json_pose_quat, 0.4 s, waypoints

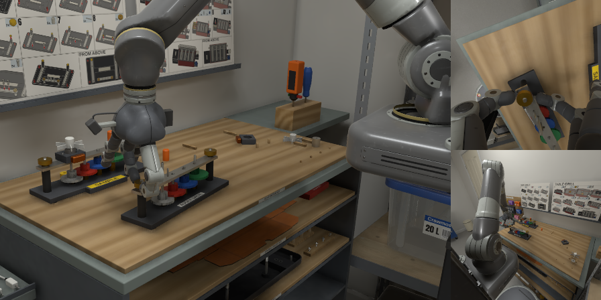R 490 365 970, 4 -3 -100, 90 -44 5, 36, tips 0 -31 158, 30 122 160, 0 28 160, -30 121 159. Base. Camera -183 1071 1375, 53 -79 -32, -82 -57 4
{"arm": {"position": [0.490, 0.365, 0.970], "rotation": [0.023, 0.847, 0.531, 0.011], "gripper": 0.036, "thumb": [0.000, -0.031, 0.158], "index": [0.030, 0.122, 0.160], "middle": [0.000, 0.028, 0.160], "ring": [-0.030, 0.121, 0.159]}, "base": [0.000, 0.000, 0.000]}

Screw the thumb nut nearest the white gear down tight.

{"arm": {"position": [0.489, 0.365, 0.970], "rotation": [0.017, 0.623, 0.782, 0.018], "index": [0.030, 0.125, 0.157], "ring": [-0.030, 0.125, 0.157]}}
